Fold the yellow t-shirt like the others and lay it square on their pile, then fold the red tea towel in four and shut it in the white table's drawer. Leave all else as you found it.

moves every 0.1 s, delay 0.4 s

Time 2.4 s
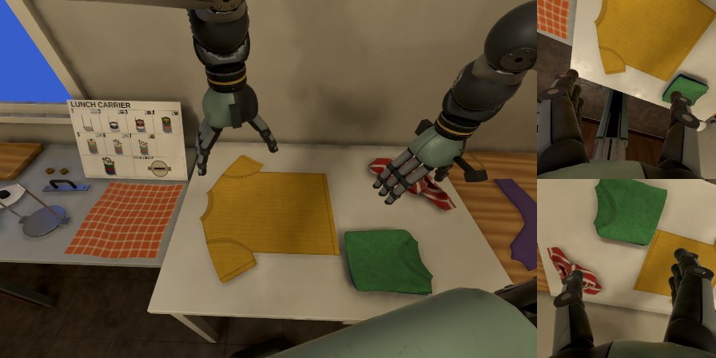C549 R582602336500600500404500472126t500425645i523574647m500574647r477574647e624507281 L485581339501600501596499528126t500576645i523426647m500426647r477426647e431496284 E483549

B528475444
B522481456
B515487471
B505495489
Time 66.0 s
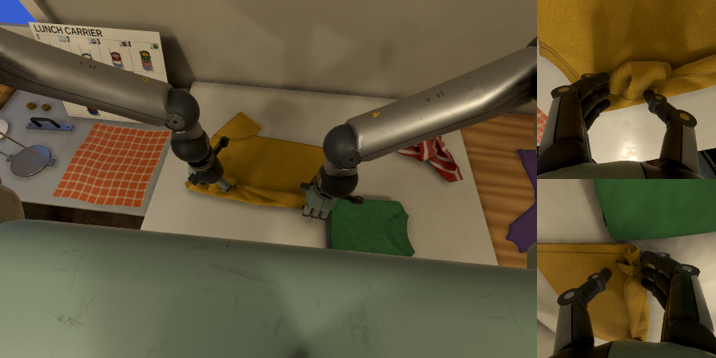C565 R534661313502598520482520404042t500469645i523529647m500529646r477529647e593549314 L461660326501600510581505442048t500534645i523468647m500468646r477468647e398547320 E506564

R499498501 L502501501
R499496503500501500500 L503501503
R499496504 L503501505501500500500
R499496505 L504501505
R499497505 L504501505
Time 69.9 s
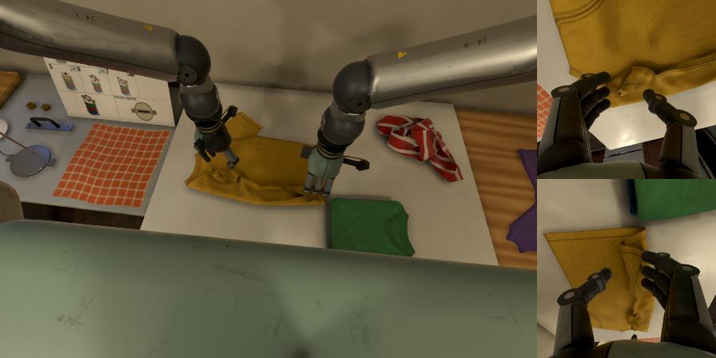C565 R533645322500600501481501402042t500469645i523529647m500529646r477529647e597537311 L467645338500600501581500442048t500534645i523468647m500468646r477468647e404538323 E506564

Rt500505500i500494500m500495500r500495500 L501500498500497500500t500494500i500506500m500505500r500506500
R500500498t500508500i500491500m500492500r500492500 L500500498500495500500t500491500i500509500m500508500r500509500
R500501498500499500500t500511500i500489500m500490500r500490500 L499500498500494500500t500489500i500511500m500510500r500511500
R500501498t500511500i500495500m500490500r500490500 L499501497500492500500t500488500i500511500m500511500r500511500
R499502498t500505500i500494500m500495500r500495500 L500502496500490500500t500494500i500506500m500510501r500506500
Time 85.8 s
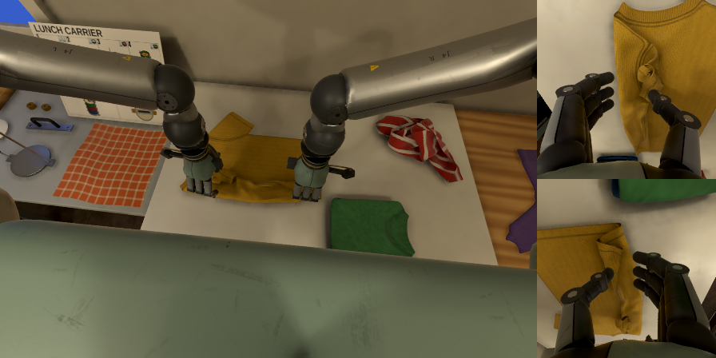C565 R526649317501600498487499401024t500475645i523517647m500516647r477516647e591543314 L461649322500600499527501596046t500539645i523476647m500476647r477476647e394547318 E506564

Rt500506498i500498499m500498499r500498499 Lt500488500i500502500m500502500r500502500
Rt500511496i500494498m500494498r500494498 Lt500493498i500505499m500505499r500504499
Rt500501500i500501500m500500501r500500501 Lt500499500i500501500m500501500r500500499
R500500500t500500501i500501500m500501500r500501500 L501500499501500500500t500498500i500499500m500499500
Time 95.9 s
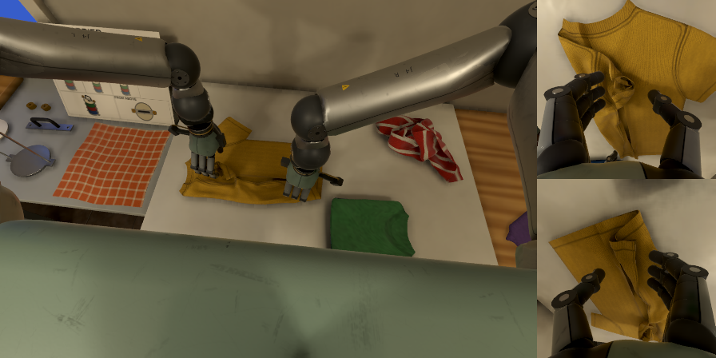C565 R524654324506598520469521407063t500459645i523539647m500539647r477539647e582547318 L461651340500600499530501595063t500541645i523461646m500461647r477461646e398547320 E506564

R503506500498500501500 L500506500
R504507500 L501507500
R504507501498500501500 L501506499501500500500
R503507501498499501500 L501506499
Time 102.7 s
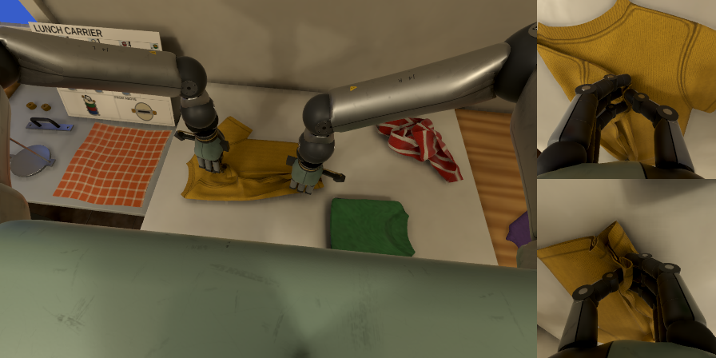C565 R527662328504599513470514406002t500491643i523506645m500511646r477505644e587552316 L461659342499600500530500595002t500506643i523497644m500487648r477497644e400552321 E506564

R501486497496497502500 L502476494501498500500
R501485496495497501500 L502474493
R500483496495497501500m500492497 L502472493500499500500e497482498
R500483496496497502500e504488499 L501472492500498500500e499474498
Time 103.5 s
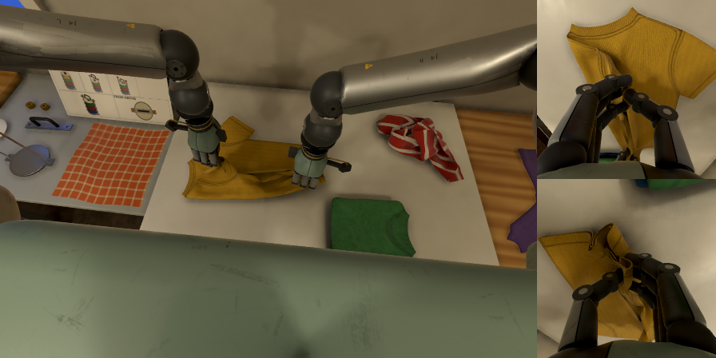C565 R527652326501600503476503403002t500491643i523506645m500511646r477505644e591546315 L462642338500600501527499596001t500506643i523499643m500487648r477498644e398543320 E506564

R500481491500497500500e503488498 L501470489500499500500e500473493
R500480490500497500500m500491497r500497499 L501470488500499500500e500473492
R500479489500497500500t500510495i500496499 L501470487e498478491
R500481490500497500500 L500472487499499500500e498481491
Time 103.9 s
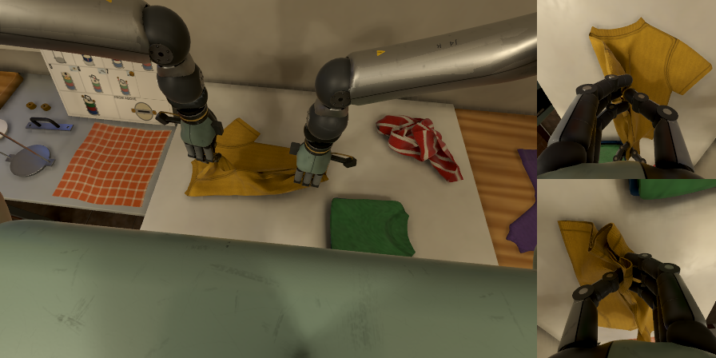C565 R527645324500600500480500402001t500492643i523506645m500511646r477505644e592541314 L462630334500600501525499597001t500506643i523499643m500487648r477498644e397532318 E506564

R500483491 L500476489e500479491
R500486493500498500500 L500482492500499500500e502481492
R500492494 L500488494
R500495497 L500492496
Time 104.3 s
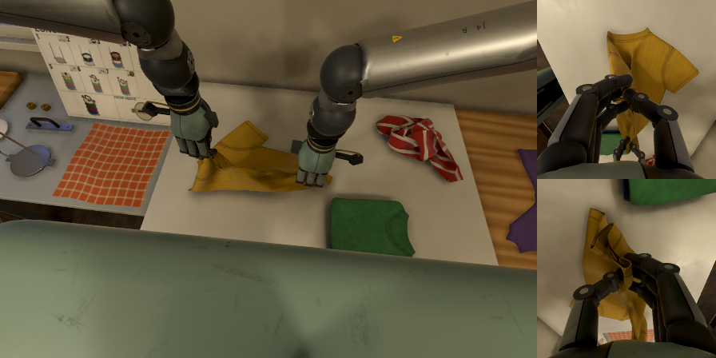C565 R527637320500600500484500401001t500492643i523505645m500511647r477504644e594535313 L462618329500600501524499597001t500506643i523499643m500487648r477498644e396521314 E506564

hold
hold
hold
hold
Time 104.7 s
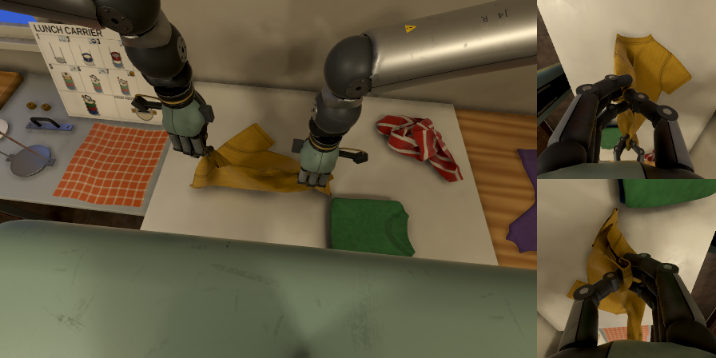C565 R527632318500600500486500401001t500492643i523505645m500511647r477504644e594532312 L462611326500600501523499597001t500506643i523499643m500487648r477498644e395514310 E506564

R501499498
hold
hold
hold
hold
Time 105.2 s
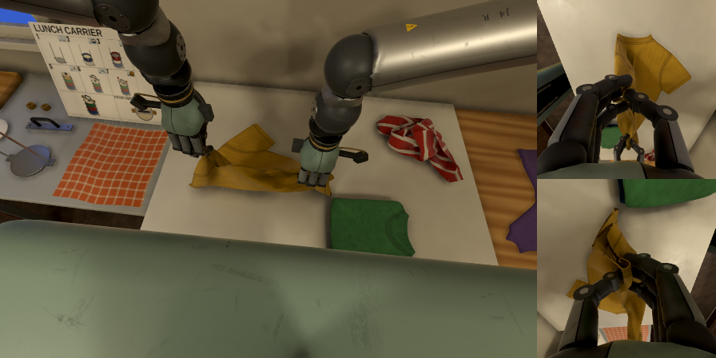C565 R527632318500600500486500401001t500492643i523505645m500511647r477504644e595532312 L462611326500600500523499597001t500506643i523499643m500487648r477498644e395513310 E506564

R501499501 L502499500
R501498503 L503499501
R503496507 L503499503
R504495511 L504499504
R505494515 L506499506
R507494517 L507500508
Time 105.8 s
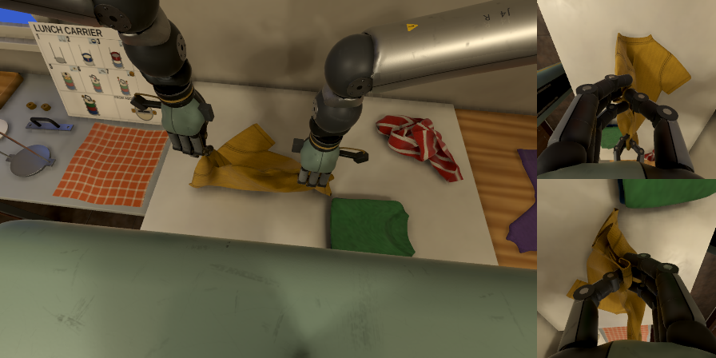C565 R527632318500600500487500401001t500492643i523505645m500511647r477504644e595532312 L463611327500600500523499597001t500506643i523499643m500487648r477498644e395513310 E506564

R508493521 L507500510
R508493522 L508499510
R507494523 L508499510
R507496523 L507499510500500500500
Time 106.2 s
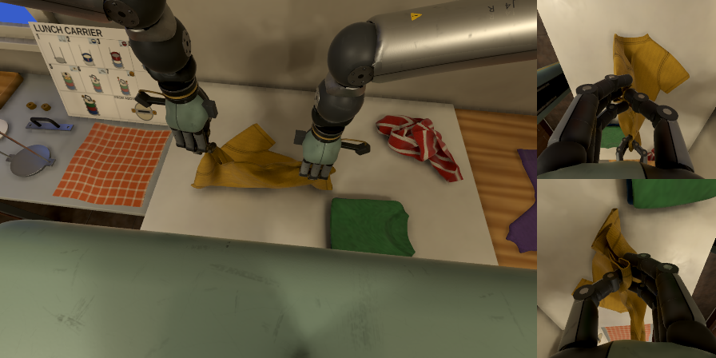C565 R528630323500600500487500401001t500492643i523505645m500511647r477504644e596531311 L464611329500600500523500597001t500506643i523499643m500487648r477498644e397513311 E506564

R507497523501499500500 L507500510
R508498524 L507500511
R508499525e495498502 L507499512
R508500526e493499503 L507499512
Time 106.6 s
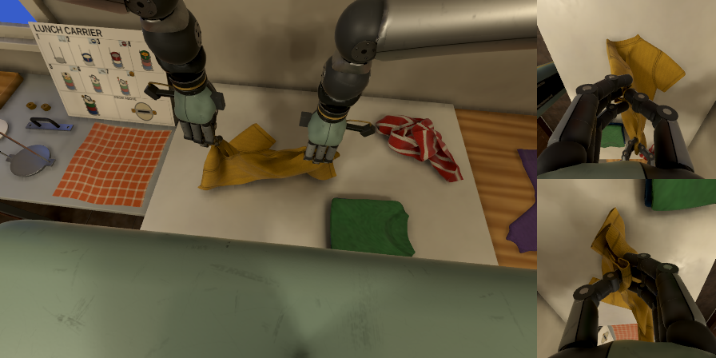C565 R532628332500600500486500401001t500492643i523505645m500511647r477504644e597529310 L467611334500600500523500597001t500506643i523499643m500487648r477498644e401513314 E506564

R508501528e492501504 L507501513
R509502530e491504505 L507502514
R509503530e490503505 L507502514
R508504528 L506502513
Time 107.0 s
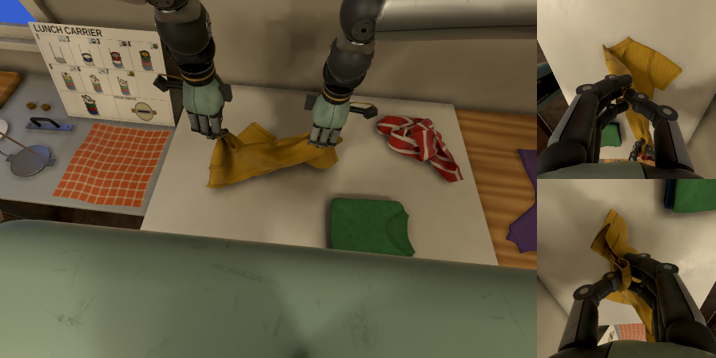C565 R535627343500600500487500401001t500492643i523505645m500511647r477504644e596529310 L470611339500600500523500597001t500506643i523499643m500487648r477498644e405513316 E506564

R507504524 L505502511
R505505518 L504502508
R503505510 L503503504
R502506503 L501503500
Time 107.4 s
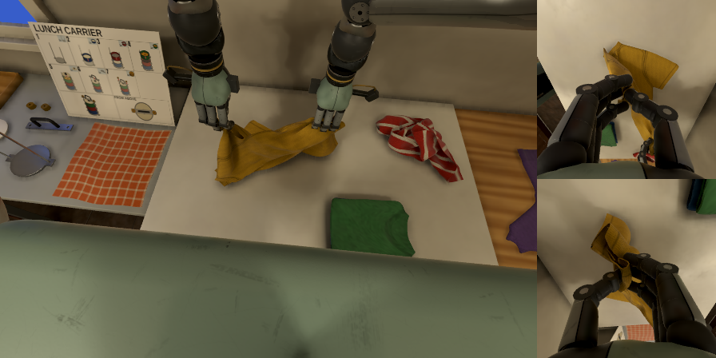C565 R539628357500600500487500401001t500492643i523505645m500511647r477504644e592529312 L473612345500600500523500597001t500506643i523499643m500487648r477498644e409514318 E506564

R500510496 L500505495
R498514490 L499508491e502501501
R498517486 L498511488e501503501
R497519483 L498511485e498505501
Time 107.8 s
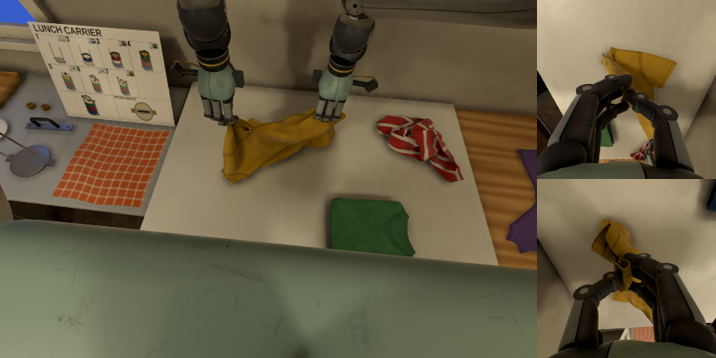C565 R541630365500600500487500401001t500492643i523505645m500511647r477504644e588531314 L475613349500600500523500597001t500506643i523499643m500487648r477498644e412515320 E506564

R496521480500500501500 L497512482e497509502
R496521478m500490497 L496512481
R496520478 L496512482
R495518478 L497510482
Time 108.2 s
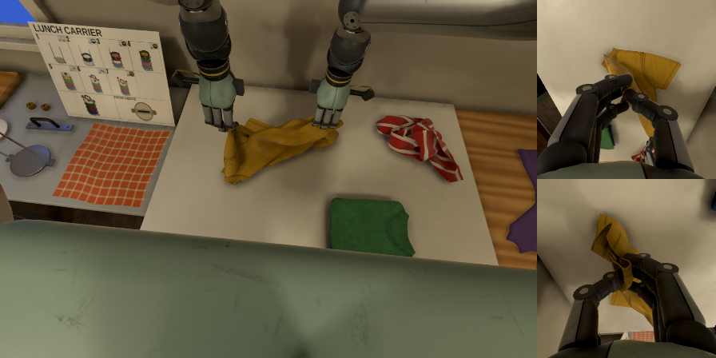C565 R540636362500600500487500401001t500492643i523505645m500511647r477504644e589535314 L475617347500600500523500597001t500506643i523499643m500487648r477498644e412516320 E506564

R495515478500501500500t500511495 L497508483
R496513479 L497507483
R495511480500501500500r500498499 L497506483
R495511479 L497506484
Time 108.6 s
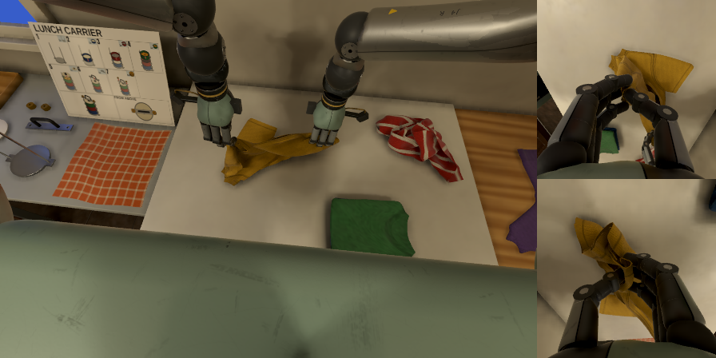C565 R539646354500600500487500401001t500492643i523505645m500511647r477503644e592540314 L473623339500600500523500597001t500506643i523499643m500487648r477498644e409519320 E506564

R494510478500501500500 L496506484
R494510477e499505501 L496505484
R493509477500501500500r500498500 L496504483499500501500
R493508477 L496504483
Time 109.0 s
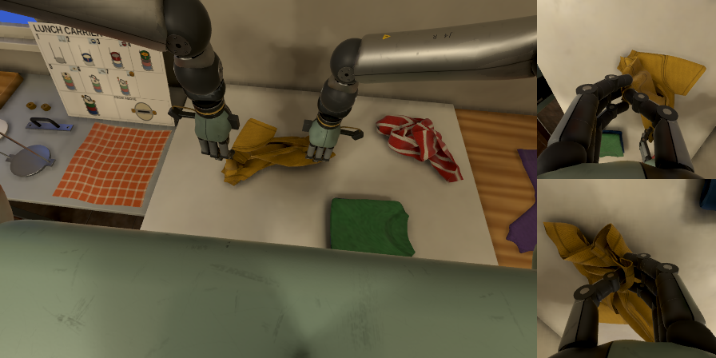C565 R536652345500600500486500401001t500492643i523505645m500511647r477503644e594544313 L472626333500600500523500597001t500506643i523499643m500487648r477498644e407521320 E506564

R494507478499501500500 L496504484500500500500
R495505479i500497499m500489496r500498499 L496502485
R495503482 L497501488
R496502486 L498501490e500498499
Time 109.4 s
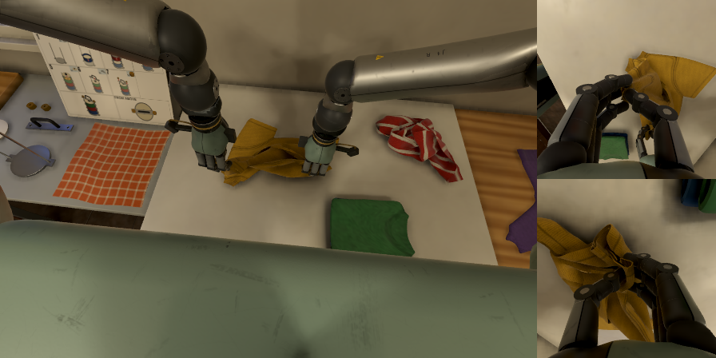C565 R534657336500600500485500401001t500493643i523505645m500511647r477503644e594547313 L470629326500600500523500597001t500506643i523499643m500487648r477498644e405523320 E506564

R497502490500501500500 L499501493
R499501493 L499500495
R499500496
hold
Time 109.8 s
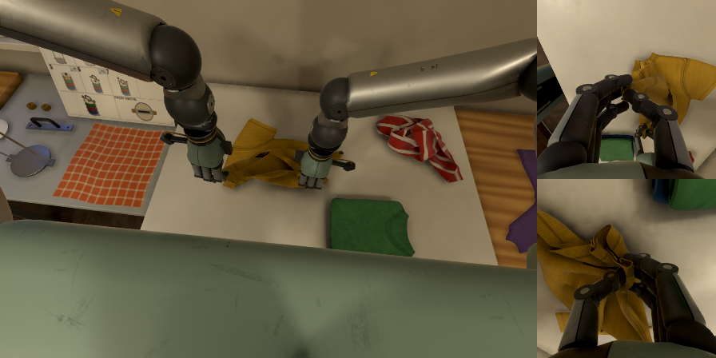C565 R531660327500600500484500401001t500493643i523505645m500511647r477502644e594550313 L469631320500600500523500597001t500506643i523499643m500487648r477498644e404524320 E506564

L500499499
hold
hold
hold
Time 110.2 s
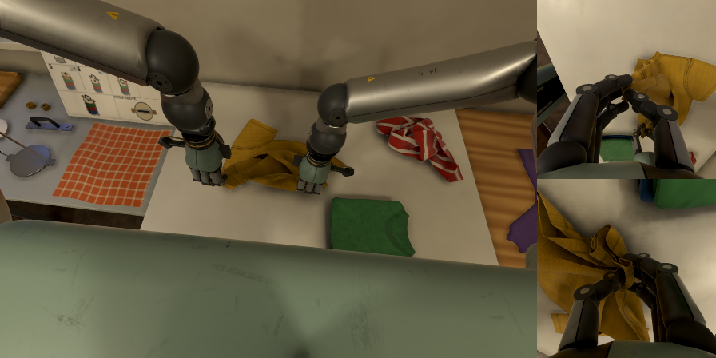C565 R530660324500600500483500401001t500493643i523504645m500511647r477502644e593551314 L468631318500600500523500597001t500506643i523499643m500487648r477498644e404523320 E506564

R501499500t500505497i500501499m500494497r500503500
Rt500495500i500509501m500502499r500511502
R500500500t500488502i500514502m500507500r500516503
R500500500t500486502i500513502m500508500r500515502
R500499500i500508501r500509501
R500499500t500495501i500503500m500503500r500503500
hold
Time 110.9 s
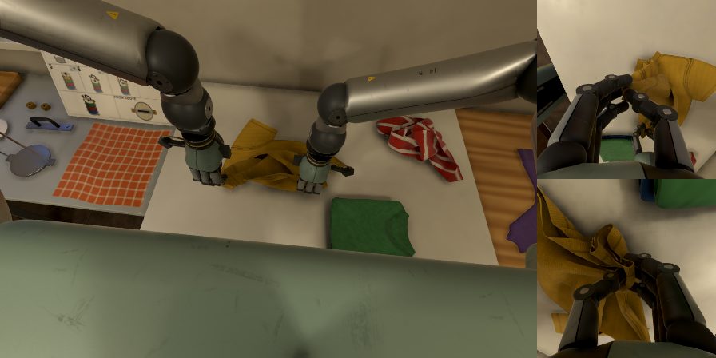C565 R530660325500600500483500401002t500492643i523507645m500512647r477506644e593551314 L468630318500600500523500597001t500506643i523499643m500487648r477498644e404523319 E506564

hold
R501499499
hold
hold
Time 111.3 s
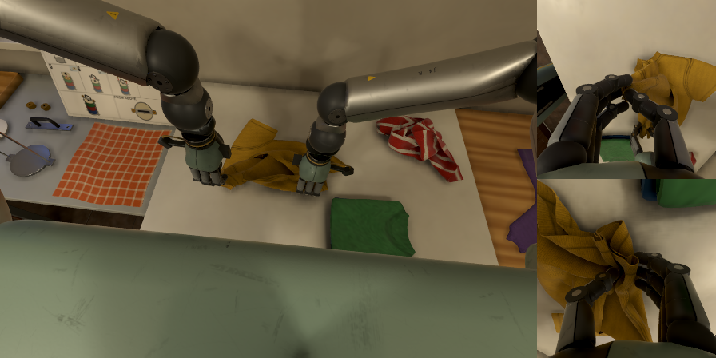C565 R530660325500600500483500401022t500479645i523519647m500519647r477519647e593551314 L468630318500600500523500597001t500506643i523499643m500487648r477498644e404523319 E506564

R501498499
R501496499
R501496499
R501496499
R501495499
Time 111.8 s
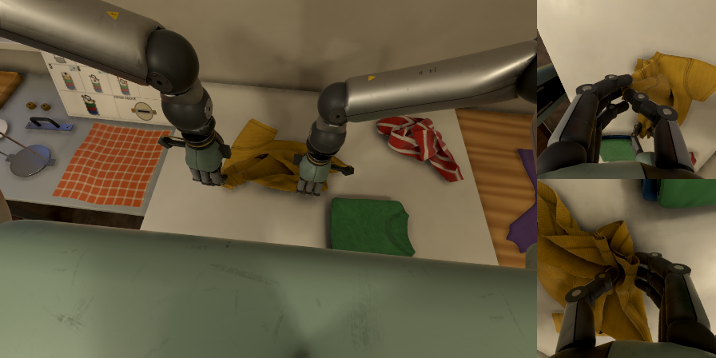C565 R530660325500600500483500401022t500479645i523519647m500519647r477519647e593551314 L468630318500600500523500597001t500506643i523499643m500487648r477498644e404523319 E506564

R501495499
hold
hold
hold
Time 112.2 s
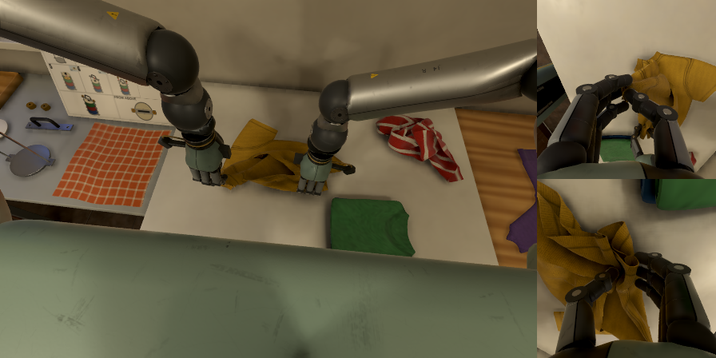C565 R531659325500600500483500401023t500479645i523519647m500519647r477519647e594550313 L468630318500600500523500597001t500506643i523499643m500487648r477498644e404523319 E506564

hold
R502498499t500504500i500496500m500496500r500497500
R503496499t500506500i500495500m500494500r500495500
R503495498i500495500
R503496498t500506500i500495500m500494500r500495500
Rt500506500i500495500m500494500r500495500
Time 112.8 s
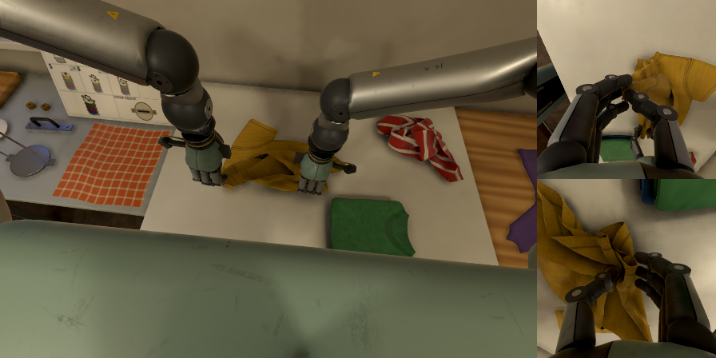C565 R531658325500600500483500401022t500479645i523519647m500519647r477519647e594549313 L468630318500600500523500597001t500506643i523499643m500487648r477498644e404523319 E506564

Rt500506500i500495500m500494500r500495500
Rt500506500i500495500m500494500r500495500
Rt500506500i500495500m500494500r500495500
Rt500506500i500494500m500493499r500495500
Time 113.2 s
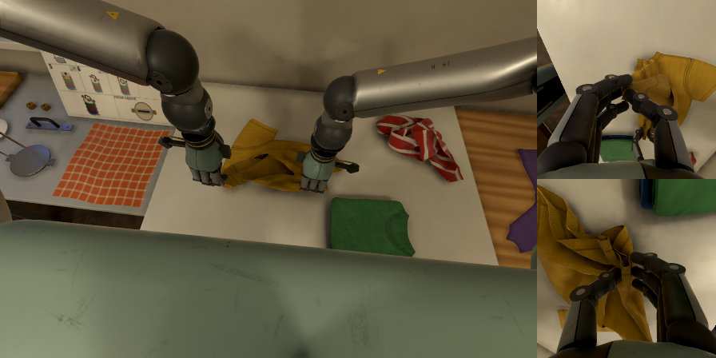C565 R532656325500600500483500401009t500486645i523513647m500513647r477513647e596548313 L468630318500600500523500597001t500506643i523499643m500487648r477498644e404523320 E506564

Rt500507499i500494500m500491499r500495500
Rt500503499i500494500m500496498r500495500
Rr500494499
Rt500511495i500497498m500490496r500497498
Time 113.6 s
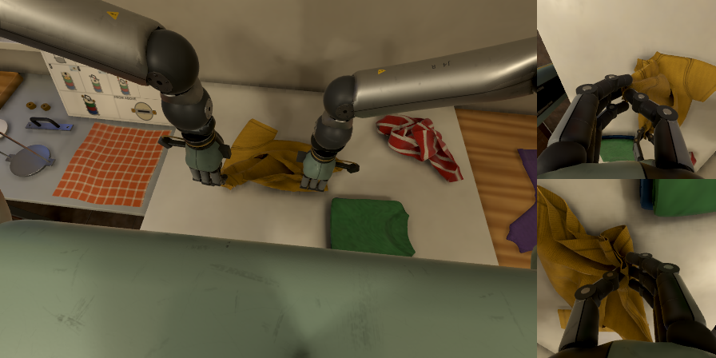C565 R532656325500600500483500401001t500490646i523507647m500509648r477508647e596548313 L468630318500600500523500597001t500506643i523499643m500487648r477498644e404523319 E506564

Rt500516493i500495497m500487495r500496497
Rt500520490i500494496m500484494r500495497
hold
hold
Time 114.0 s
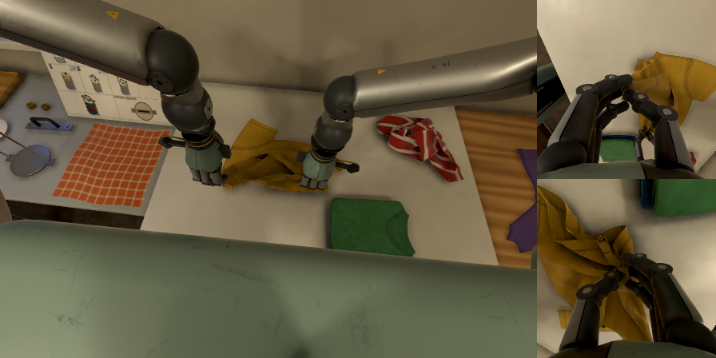C565 R532656325500600500483500401001t500491646i523501647m500509649r477502646e596548313 L468630318500600500523500597001t500506643i523499643m500487648r477498644e404523319 E506564

Rt500516492
R500498498
R500496498
R500493497
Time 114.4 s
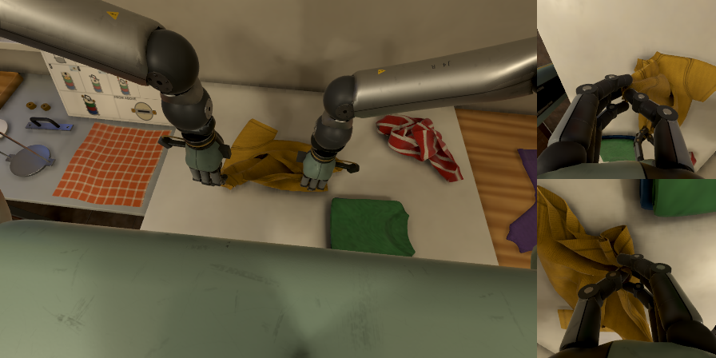C565 R532656325500600500483500401000t500495645i523496643m500512650r477497644e596548313 L468630318500600500523500597001t500506643i523499643m500487648r477498644e404523319 E506564

R499488496
R499485495e499487500
R499485495e498488500
R498485495
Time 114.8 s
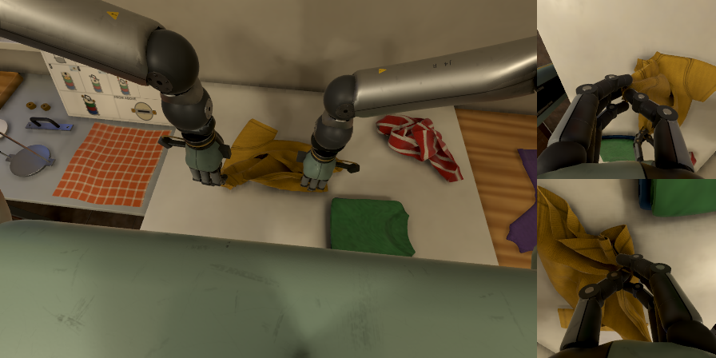C565 R532655325500600500483500401000t500496645i523495643m500513650r477497643e596548312 L468630318500600500523500597001t500506643i523499643m500487648r477498644e404523319 E506564

R498484495
R500486495
R500489495
R499492497
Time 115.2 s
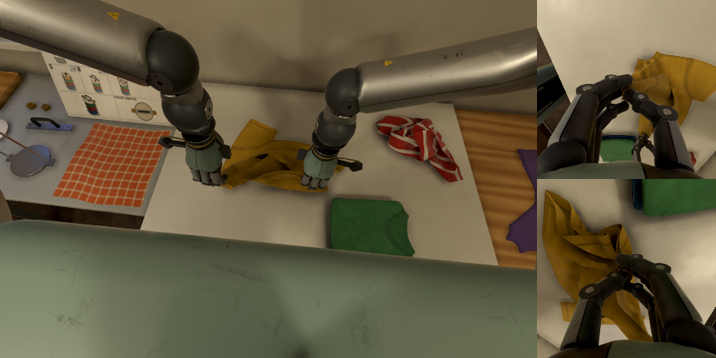C565 R532650323500600500483500401000t500496645i523495643m500513650r477497643e596544312 L468631318500600500523500597001t500506643i523499643m500487648r477498644e404523320 E506564

hold
hold
hold
hold
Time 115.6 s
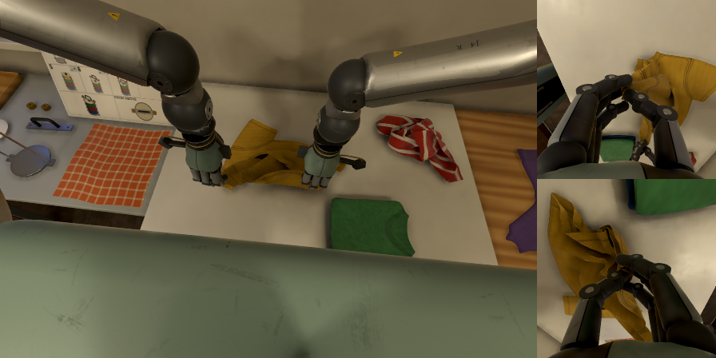C565 R531645321500600500483500401000t500496645i523495643m500513650r477497643e597540312 L468631318500600500523500597001t500506643i523499643m500487648r477498644e404523320 E506564

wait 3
R501497499501499500500 L500498499
R501495499 L500496500501500500500
R501492499502500500500 L500493501502500500500
R501489499502500499500 L499490502502500500500
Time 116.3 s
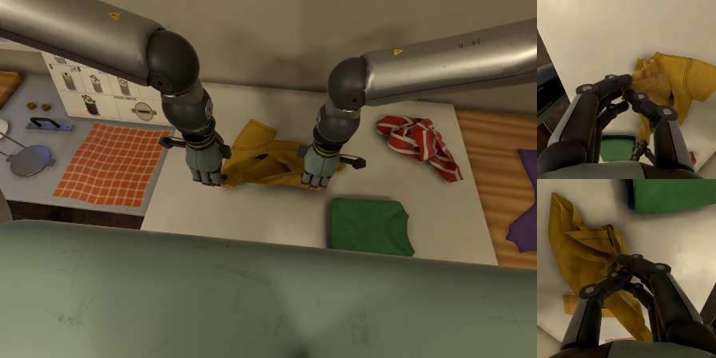C565 R531644321500600500483500401000t500497645i523495643m500513650r477497643e597540312 L468631318500600500523500597001t500506643i523499643m500487648r477498644e404523320 E506564

R501485499502499499500 L499488503503500500500
R500483499503499500500 L499486504504500499500
R501480501504500500500 L499483505504499499500
R503476502505500499500 L499479507504499500500
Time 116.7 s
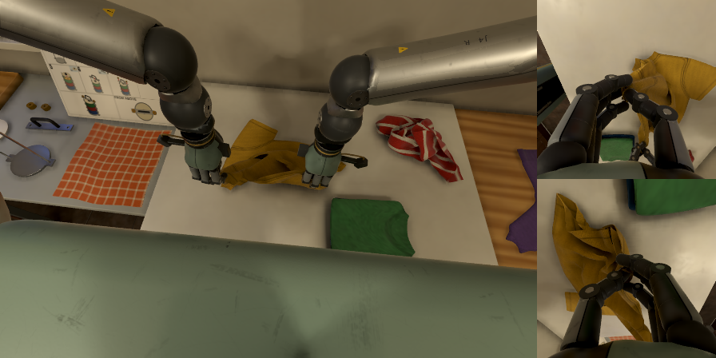C565 R531642321500600502484502401000t500497645i523495643m500513650r477497643e597539311 L468629319500600501523499597001t500506643i523499643m500487648r477498644e403522319 E506564

R503473502505499499500 L498477508505499500500
R502471503505499499500e500471493 L499475509506499499500
R502470504505499499500e497464491 L499474510506499499500
R502468505506499499500e499469490 L498473512506499500500
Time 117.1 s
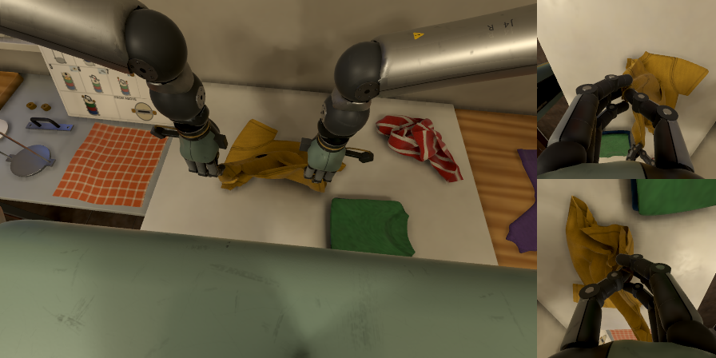C565 R532634322501600507485507401000t500497645i523495643m500513650r477497643e598534310 L467622322501600507522493597001t500506643i523499643m500487648r477498644e401519316 E506564

R502468506506499499500e502477490 L499472513506499500500
R502468506506499499500e499473488 L499472513506499499500
R502469507507499499500e497468485 L499471513508499499500
R502469508509499499500e498472485 L499471514509499499500e496485487
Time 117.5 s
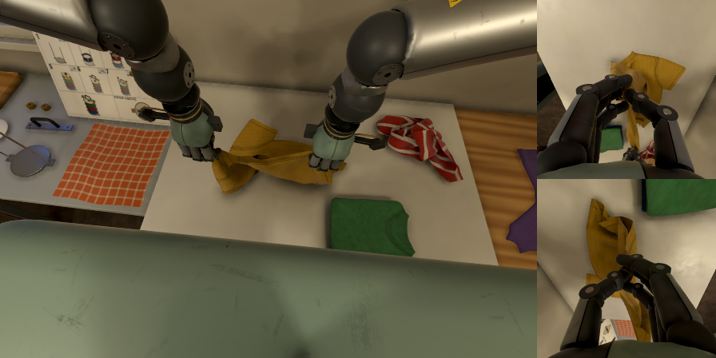C565 R533621324502599515486515402000t500497645i523495643m500513650r477497643e598522307 L466611326502599515521485597001t500506643i523499643m500487648r477498644e398513312 E506564

R502468510510499498500e500479487 L499471514510498499500e498478485
R503468512510499498500e500481487 L500470515510498498500e498479483
R503468514510499499500e498475483 L501470516510499498500e497485486
R502468516510499499500e497474481 L500470517510498499500e497491489
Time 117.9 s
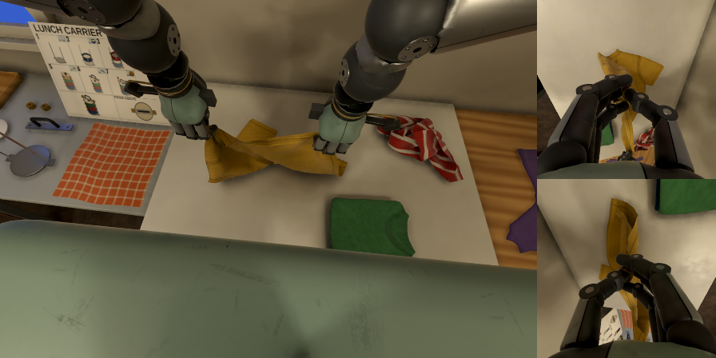C565 R534607328503597525488526404000t500497645i523495643m500513650r477497643e598509301 L466598333503597526519474595001t500506643i523499643m500487648r477498644e395507307 E506564

R502469516509499499500e498481485 L500470518510498499500e498493491
R502469517510500499500 L500470519510499498500e497493491
R503468518510500499500 L501471519510499498500e498494492
R503470518510499498500 L501472519510498499500e501490490
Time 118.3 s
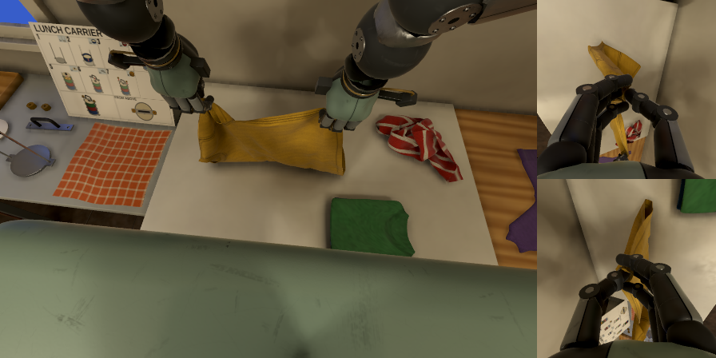C565 R535593335504592540490540409000t500497645i523495643m500513650r477497643e598499295 L466586341504592540516460590001t500506643i523499643m500487648r477498644e394499300 E506564

R503471519510499499500 L501472520510498499500e504486488
R503472519509500499500 L501473520509499498500e502489490
R503472520509500499500 L502474520509499498500
R502474520509500499500 L501475521509499499500
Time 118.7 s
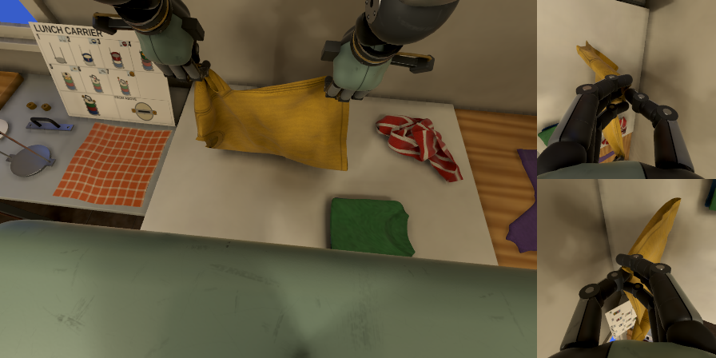C565 R536579343505585552491553415000t500497645i523495643m500513650r477497643e598491288 L466573350505585553513447584001t500506643i523499643m500487648r477498644e393496295 E506564

R502475521509500499500 L501476522509500499500t500490495
R502474522509500499500 L501475523509500499500
R502475522509500500500 L501476522508499499500
R502476523509500500500 L502477522508499498500r500501500
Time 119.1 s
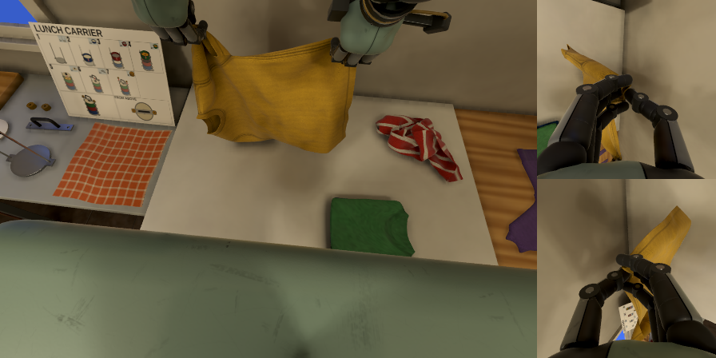C565 R537567352506577563493564423000t500497645i523495643m500513650r477497643e598488285 L466561359506577564510436576001t500506643i523499643m500487648r477498644e394491291 E506564

R503479521508500499500e497498500 L503480520508500498500
R502482519507500499500e496497500 L502482519507500499500
R501484516506500500500 L501484516506499499500
R501486514505500500500 L501487513505500499500
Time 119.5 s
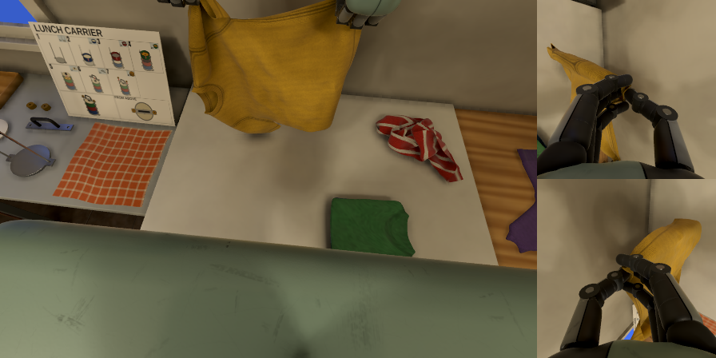C565 R537556363507568573494573432000t500497645i523495643m500513650r477497643e598487283 L466551370507569573508427568001t500506643i523499643m500487648r477498644e394491291 E506564

R502489512505500500500 L502489511505500500500
R501491509504500500500 L501491509504500500500
R501493506 L501494506503500499500
R501495503502500500500 L501496503
